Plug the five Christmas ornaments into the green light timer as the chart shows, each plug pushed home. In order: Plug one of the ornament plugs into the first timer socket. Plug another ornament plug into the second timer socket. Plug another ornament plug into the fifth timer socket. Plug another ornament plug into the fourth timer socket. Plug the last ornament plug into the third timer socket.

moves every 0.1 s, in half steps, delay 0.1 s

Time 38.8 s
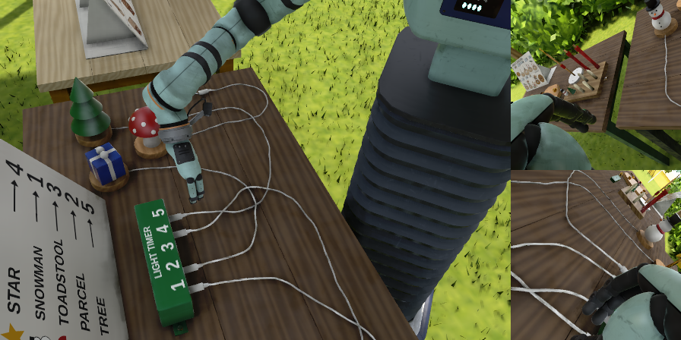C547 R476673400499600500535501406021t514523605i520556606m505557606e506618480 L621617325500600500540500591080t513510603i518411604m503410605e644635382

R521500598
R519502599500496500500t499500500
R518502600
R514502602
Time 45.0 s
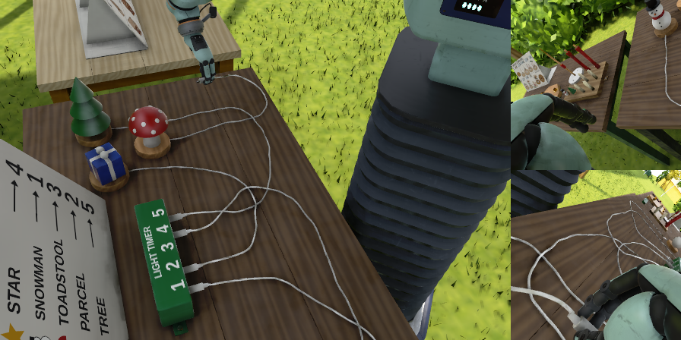C547 R476669484500600501543501410008t512529604i521549605m506550605e528598520 L621617325500600500540500591080t513510603i518411604m503410605e644635382

R517482404
R514488403497502499500
R512496402497504499500
R510500403
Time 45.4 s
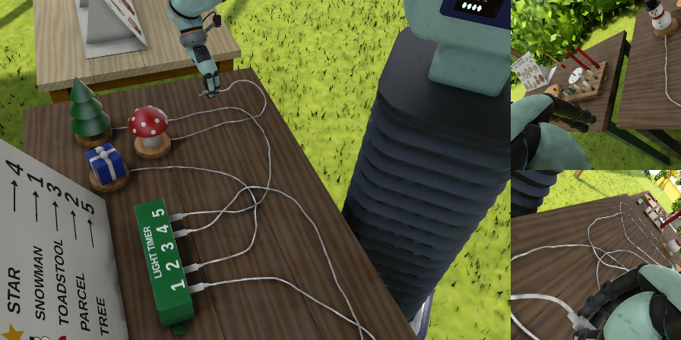C547 R479665463500600501541501409008t513529605i521549606m506550605e524600518 L621617325500600500540500591080t513510603i518411604m503410605e644635382

R507504402498502501500
R507508402498502501500
R506510403498502501500
R504514403498504501500
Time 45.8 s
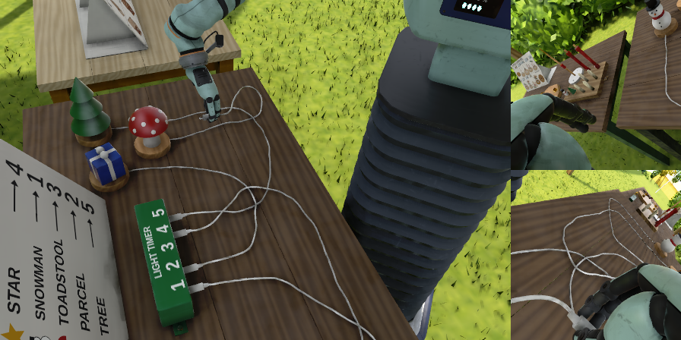C547 R481666441500600501540500408008t513529605i521549606m506550605e517605509 L621617325500600500540500591080t513510603i518411604m503410605e644635382

R504516403
R504514403500502500500
R503514406
R503516406498502501500
